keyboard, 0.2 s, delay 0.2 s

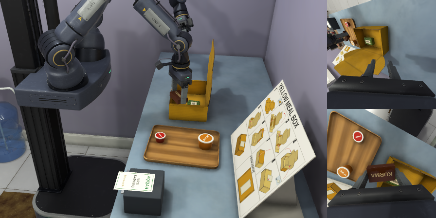R 72 657 1156, -1 100 0, -39 0 92, 74. L 126 575 1516, 22 77 -60, 28 54 80, 35. Base. Camera 1593, 1 53 85, 100 -2 0

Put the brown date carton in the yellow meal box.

R> d6 f1 w49 e7 x3
